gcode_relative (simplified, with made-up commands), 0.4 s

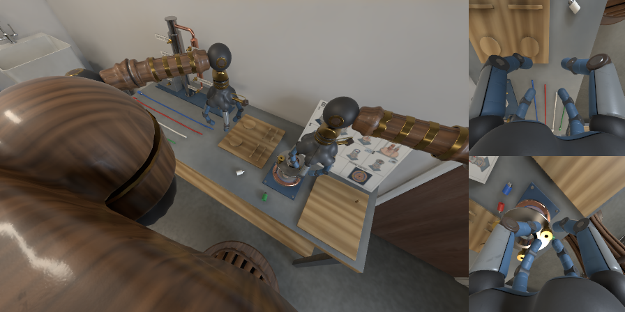R 537 38 1024, -1 0 -100, -100 -4 1, 39, tips 0 -30 179, 29 0 179, 0 29 179, -29 0 179. L 534 448 1048, 0 0 -100, -64 -76 0, 84, tips 0 52 179, 52 0 179, 0 -52 179, -52 0 179. Camera 94 47 1611, 45 35 -82, 61 -79 0

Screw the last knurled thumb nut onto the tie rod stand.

T1 G91 G1 X0.3 Y0.7 Z-0.2 A0.1 B-0.1 C41.0 S39.1
T2 G91 G1 X0.0 Y0.0 Z0.0 A0.0 B0.0 C0.0 S84.3
